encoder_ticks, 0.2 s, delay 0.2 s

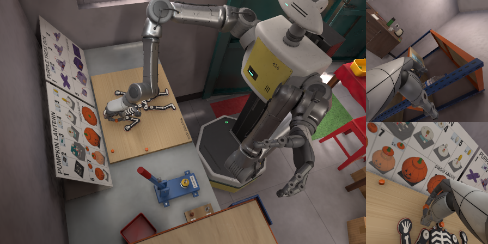R joints 93 47 -121 97 48 -56 122, 753 -223 56, 4 -2 -100, 89 -45 5, 2, tips 18 37 121, 19 63 122, 7 48 68, -11 47 60. L joints 64 18 12 136 -24 -115 91, 555 379 574, 99 -14 -3, -14 -99 8, 104, tips 9 10 133, 25 -112 135, 7 -113 135, -11 -113 131. Torso joints 690. Base. Camera 899 434 1108, -34 -40 -85, -85 51 11
3108,2579,673,3149,2592,1415,3431,2,18,37,121,19,63,122,7,48,68,-11,47,60,2773,2257,2182,3593,1770,734,3080,104,9,10,133,25,-112,135,7,-113,135,-11,-113,131,690,0,0,2048

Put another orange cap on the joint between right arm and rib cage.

3107,2639,659,3275,2528,1368,3494,0,18,43,120,20,57,120,7,48,68,-11,47,60,2772,2256,2181,3592,1769,735,3081,104,9,10,133,25,-112,135,7,-113,135,-11,-113,131,690,0,0,2048
